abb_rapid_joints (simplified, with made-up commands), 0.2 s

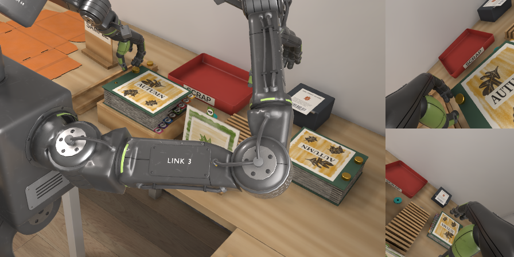R joints 117 69 -75 102 88 -96 33, 448 -349 1107, 0 1 -100, 100 -1 0, 96, tips 15 -12 123, 21 106 124, 4 106 125, -13 107 122, -28 104 102. L joints 119 32 -116 110 73 -61 74, 507 96 914, 0 3 -100, -99 16 1, 25, tips 15 -27 124, 19 -69 125, 6 -65 125, -10 -43 56, -22 -42 51. Torso joints 300. Base. Camera -383 -714 1632, 66 43 -62, 59 -81 7
T_ROB_R: MoveAbsJ [116.8,69.3,-75.0,102.0,87.7,-95.8,33.0], v10, fine, tool0;
T_ROB_R: g_MoveTo 96.0;
T_ROB_R: Set_thumb [15.0,-12.0,123.1];
T_ROB_R: Set_index [21.1,105.6,124.2];
T_ROB_R: Set_middle [4.0,106.3,125.3];
T_ROB_R: Set_ring [-12.5,106.7,121.6];
T_ROB_R: Set_little [-28.1,104.4,102.2];
T_ROB_L: MoveAbsJ [119.3,32.5,-116.0,109.9,73.3,-60.5,74.0], v10, fine, tool0;
T_ROB_L: g_MoveTo 24.9;
T_ROB_L: Set_thumb [14.5,-27.4,123.6];
T_ROB_L: Set_index [18.7,-69.3,124.8];
T_ROB_L: Set_middle [5.6,-65.3,124.7];
T_ROB_L: Set_ring [-10.4,-43.1,56.3];
T_ROB_L: Set_little [-21.9,-41.6,50.8];
Set_torso [300.4];
Set_base [0.0,0.0,0.0];

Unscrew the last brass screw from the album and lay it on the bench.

T_ROB_R: MoveAbsJ [116.7,69.9,-74.9,101.8,87.9,-95.6,32.4], v20, fine, tool0;
T_ROB_L: MoveAbsJ [116.5,36.6,-113.7,107.7,82.6,-47.9,44.3], v100, fine, tool0;
T_ROB_L: g_MoveTo 13.9;
T_ROB_L: Set_thumb [16.2,-37.9,121.6];
T_ROB_L: Set_index [22.5,-64.8,123.7];
T_ROB_L: Set_middle [5.6,-61.8,123.2];
T_ROB_L: Set_ring [-10.3,-40.7,62.0];
T_ROB_L: Set_little [-20.8,-39.7,56.4];
Set_torso [299.5];
Set_base [0.3,0.0,-0.1];
